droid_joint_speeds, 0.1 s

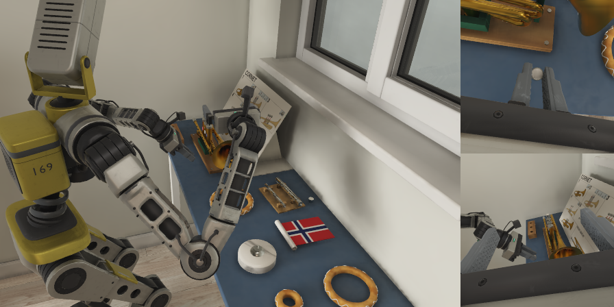R joints 19 47 18 123 -66 67 -29, 397 -206 348, 42 91 -7, 91 -42 2, 110. L joints 50 30 -71 126 -155 84 57, 421 19 71, 59 -29 -76, -43 -90 1, 15. Torso joints 329. Base. Camera -200 -924 763, 56 65 -52, 77 -64 2

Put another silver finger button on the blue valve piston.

[-0.01, 0.00, 0.00, 0.00, 0.00, 0.00, -0.01, 0.00, 0.75, -0.34, -0.15, -0.51, 0.23, 0.78, 1.08, 1.00, 0.001, 0.000, 0.000, 0.00]
